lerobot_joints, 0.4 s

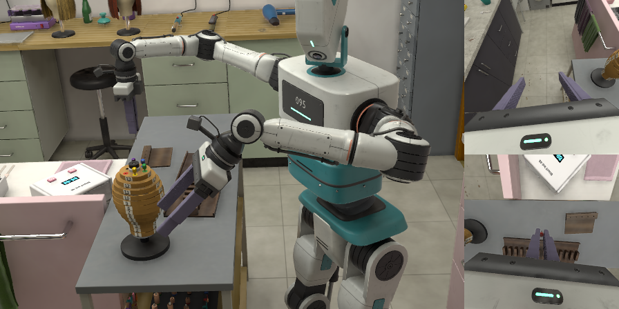R joints 113 66 -104 78 97 -99 47, 477 -479 208, 0 0 -100, -59 -81 0, 10. L joints 117 56 -101 95 -90 58 21, 632 252 326, 66 -24 -71, -35 -93 -1, 91. Torso joints 404. Base. Camera 946 1288 994, -37 -81 -45, -90 44 -6
{"right_j1.pos": 112.7, "right_j2.pos": 66.4, "right_j3.pos": -103.8, "right_j4.pos": 78.2, "right_j5.pos": 97.3, "right_j6.pos": -98.9, "right_j7.pos": 47.3, "right_grip.pos": 7, "left_j1.pos": 116.8, "left_j2.pos": 55.7, "left_j3.pos": -100.6, "left_j4.pos": 94.9, "left_j5.pos": -89.6, "left_j6.pos": 58.2, "left_j7.pos": 21.4, "left_grip.pos": 71, "t1.pos": 403.8, "forward.pos": 0.0, "left.pos": 0.0, "turn_left.pos": 0.0}

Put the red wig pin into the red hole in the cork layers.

{"right_j1.pos": 113.8, "right_j2.pos": 54.5, "right_j3.pos": -101.3, "right_j4.pos": 75.6, "right_j5.pos": 101.0, "right_j6.pos": -101.5, "right_j7.pos": 48.7, "right_grip.pos": 0, "left_j1.pos": 116.8, "left_j2.pos": 55.7, "left_j3.pos": -100.6, "left_j4.pos": 94.9, "left_j5.pos": -89.4, "left_j6.pos": 58.3, "left_j7.pos": 21.3, "left_grip.pos": 71, "t1.pos": 402.9, "forward.pos": -0.1, "left.pos": 0.0, "turn_left.pos": 0.0}
